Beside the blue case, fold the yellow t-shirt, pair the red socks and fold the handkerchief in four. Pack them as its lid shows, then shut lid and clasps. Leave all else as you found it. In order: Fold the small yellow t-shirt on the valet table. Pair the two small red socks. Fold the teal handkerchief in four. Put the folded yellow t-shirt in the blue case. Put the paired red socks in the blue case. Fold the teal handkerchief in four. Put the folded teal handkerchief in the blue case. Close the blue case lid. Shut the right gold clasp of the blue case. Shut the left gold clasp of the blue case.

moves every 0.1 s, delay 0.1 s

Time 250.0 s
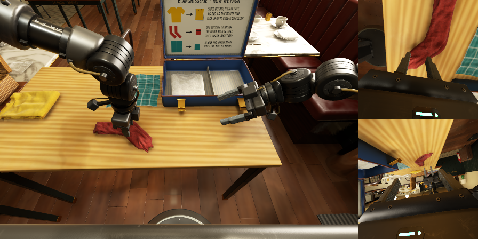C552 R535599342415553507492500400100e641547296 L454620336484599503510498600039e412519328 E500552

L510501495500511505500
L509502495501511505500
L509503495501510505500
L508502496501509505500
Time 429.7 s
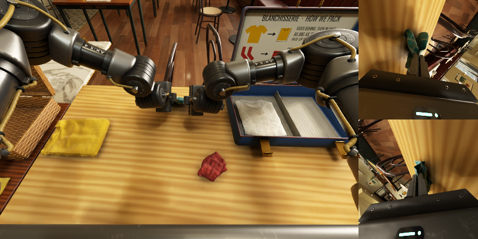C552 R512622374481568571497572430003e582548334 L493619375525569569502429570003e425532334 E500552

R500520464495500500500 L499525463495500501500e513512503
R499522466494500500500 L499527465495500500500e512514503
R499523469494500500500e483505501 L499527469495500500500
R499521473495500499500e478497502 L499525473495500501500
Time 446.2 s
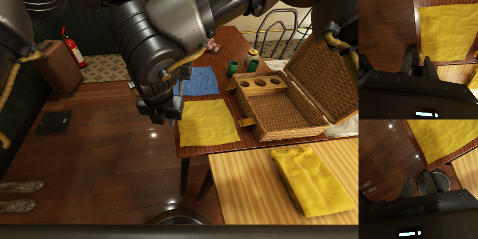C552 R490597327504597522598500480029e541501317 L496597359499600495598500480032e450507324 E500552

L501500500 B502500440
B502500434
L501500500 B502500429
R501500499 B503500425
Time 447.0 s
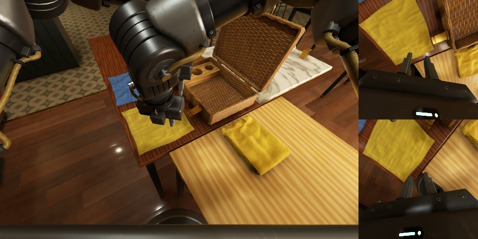C552 R490597327504597522598500480029e541501318 L497597359499600495598500480032e450507324 E500552

B503500414
B503500416
R500500500 L500500500 B503500414
B503500416
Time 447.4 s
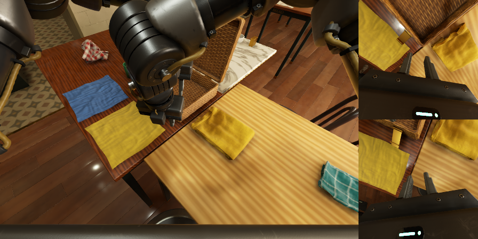C552 R490597327504597522598500480029e541501318 L497597359499600495598500480032e450507324 E500552

B503500418
B502500421
B502500426
B502500430
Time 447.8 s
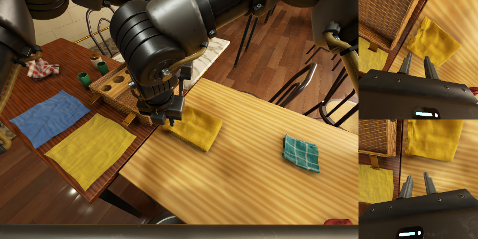C552 R490597327504597522598500480029e541501318 L497597359499600495598500480032e450507324 E500552

B502500435
L499500500 B502500440
B502500446
R499500499 B502500454
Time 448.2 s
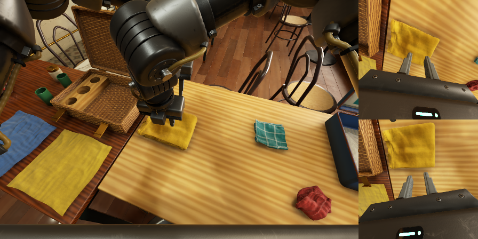C552 R490597327504597522598500480029e541501318 L497597359499600495598500480032e450507324 E500552

B502500461
B501500468
L498500500 B501500475
B501500483
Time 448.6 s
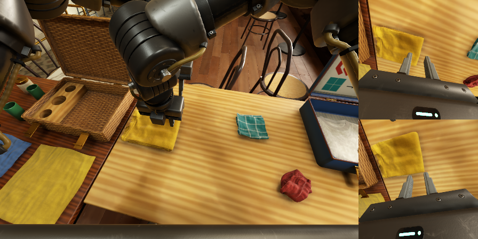C552 R490597327504597522598500480029e541501318 L497597359499600495598500480032e450507324 E500552

R499499500 B500500490
L499500500
hold
hold
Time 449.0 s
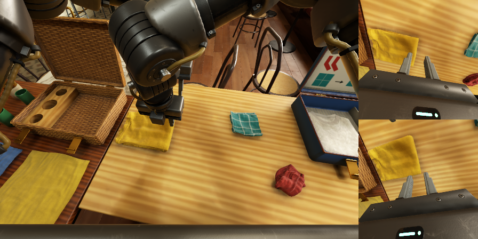C552 R490597327504597522598500480029e541501318 L496597359499600495598500480032e449507324 E500552

hold
hold
R500510499 L499510499
R499521498500499500500 L498520497500499500500
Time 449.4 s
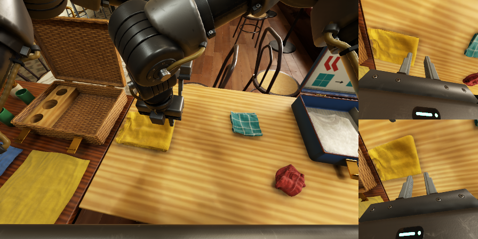C552 R490597327504597522598500480029e541501318 L496597359499600495598500480032e449507324 E500552

R498526498 L497526497
R498526499500499500500 L497527497500499500500
R499526499 L498526497500499500500
R500526499500499500500 L499526497
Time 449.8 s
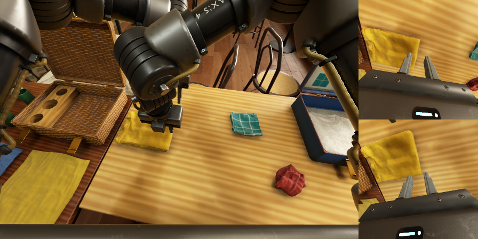C552 R490608327504597523598500482029e538510321 L495608358499600495598500482032e448514328 E500552

R499525499 L499525498
R499525500 L499526498
R500526500 L499526498
R500526500 L500526498
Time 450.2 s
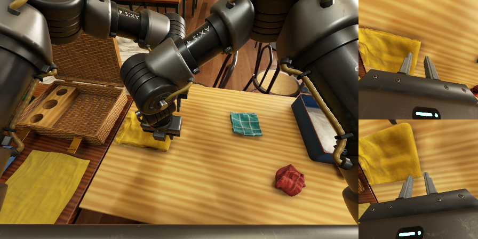C552 R489617326504597522598500482029e535516324 L495617357499600495598500482032e447520330 E500552

R500526500e493518504 L500525499
R500525501 L500526499
R501525502e499525507 L500526499
R501524501e503529509 L500524499
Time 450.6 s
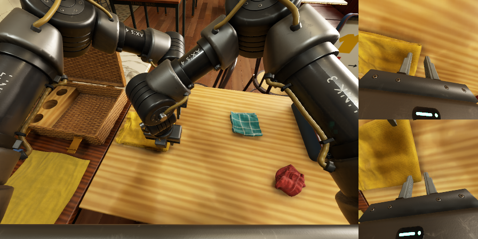C552 R489628327504597522598500482029e533524326 L495628357499600495598500482032e448528332 E500552

R501516501e502521506 L500515500
L500506500
hold
R500500499
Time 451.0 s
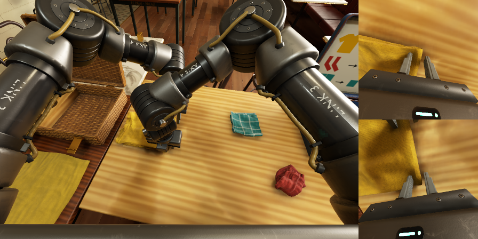C552 R489635327504597522598500482029e533532328 L495635357499600495598500482032e449532333 E500552

hold
hold
R500501500500500503500 L500501500500499504500
R499502499501500507500 L500502500501499507500
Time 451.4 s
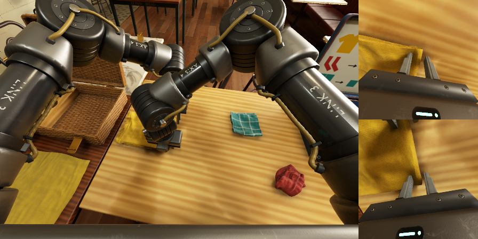C552 R489635327504597522598500482029e533533328 L495635357499600495598500482032e449532333 E500552

R500503499501500509500 L501502500501500508500e521505497
R500503499501500508500 L501502500501500508500
R500503500 L500502500501500505500
hold
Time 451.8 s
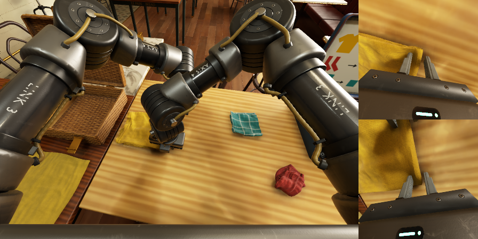C552 R489636327493597524598512482029e540534330 L495636357488599496598512483032e458534332 E500552

R499500500500500500500
hold
R500500500
hold
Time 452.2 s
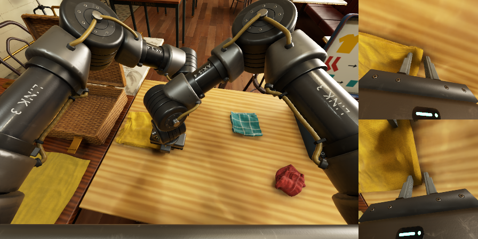C552 R489636327493597524598512482029e540535330 L495636357487599497598512483032e458534332 E500552

R500501500 L500501500
R500502500
L500502500
L500502500
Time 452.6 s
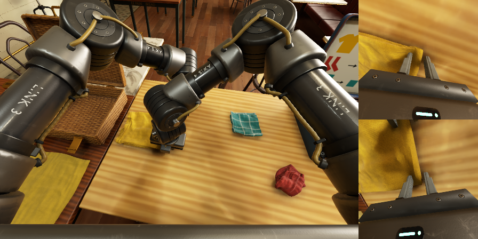C552 R489637327493597524598512482029e540535331 L495636357487599497598512483032e458534332 E500552

hold
R500501500
R500502500 L500502500
R500502500500500500497 L499502500500500500495
R499501500 L499502500
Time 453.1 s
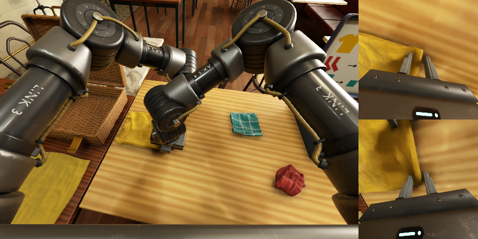C552 R489637327492597524598512482029e540535331 L495637357487599497598512483032e458534332 E500552

R498501501 L498502500500500500492
R498502501500500500497 L498502501
R498502501500500500494 L498501501500500500496
L498502501
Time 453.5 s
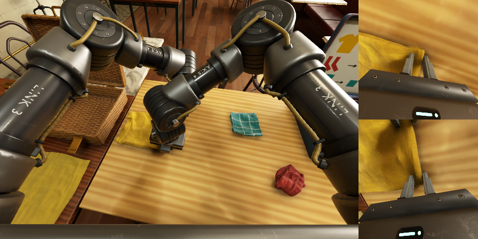C552 R489637327492597524598512482023e540535331 L494637357487599497598512483024e458534332 E500552

R499501501500500499497 L498502500500500499496
R498502501
R498502501499500500495 L498502501500500500496
R498502500 L498503501
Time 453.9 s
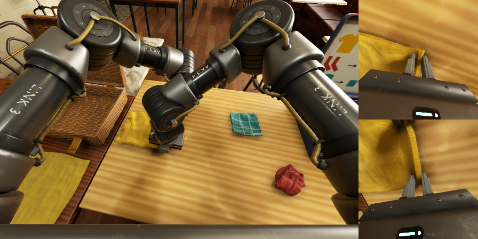C552 R488637328492597525598512483018e539535331 L493637357487599497598512483017e457534332 E500552

R499502500500500500496 L498503501500500500496
R498502500 L497502500
R497502501500500500497 L496502500500500500496
L497502501
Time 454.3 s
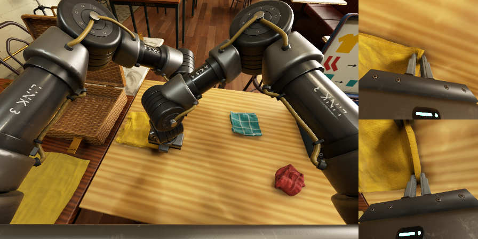C552 R487637328492597525598513483012e539535331 L493637357487599497598512483012e456534333 E500552

R498502500499500500495 L497503501499500500495
R498502500499500500495 L497502501499500500495
hold
R498502500
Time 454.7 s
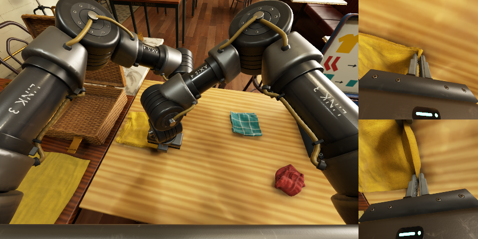C552 R486637328492597524598513482006e538535330 L492637357487599496598512483007e455534333 E500552

hold
hold
hold
hold
R499503500500500500500
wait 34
R498496500500500499500 L498497501e495501501
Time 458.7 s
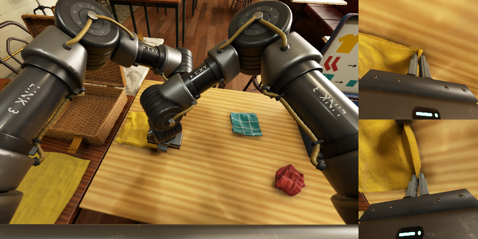C552 R486637328492597524598513482006e538535330 L492637357487599496598512483007e456534333 E500552

R497490500 L497490501501501499500e490499502
R496484501499500499500 L496485501e488493501
R496481500499500498500 L497481500500500499500
R498479500500500498500 L497479500500500498490
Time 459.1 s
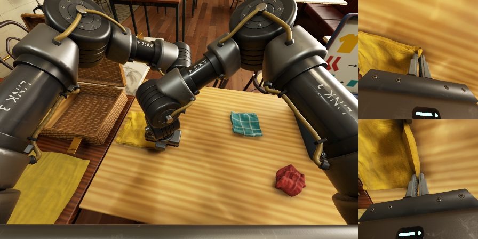C552 R486632328493597524598511482006e538532329 L491632357488599497598511482006e453533333 E500552

R497478500500499498500 L497477500500500498500
R497476501499499497500 L496476501499500497500
R496474501499499496500 L495474501499499496500
R496472500499498495500 L494472501499498495500
